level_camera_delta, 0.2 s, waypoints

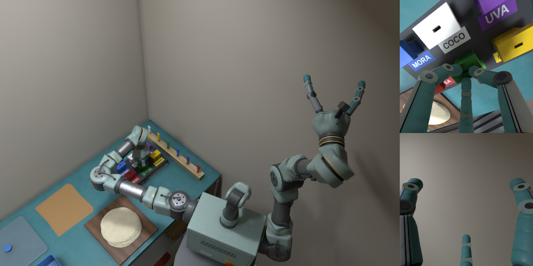R 400 552 637, 16 -18 97, 90 44 -6, 142, tips 0 -82 147, 71 41 147, -71 41 147. L -221 1410 962, 0 100 0, 67 0 74, 14, tips 0 13 147, 15 -8 147, -13 -8 147. Base. Camera 1533, 5 76 64, 100 -7 0

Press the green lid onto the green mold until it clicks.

R501500499i500500500m500500500 L500518499500500500486t500492500i494504500m506503500 B500500500
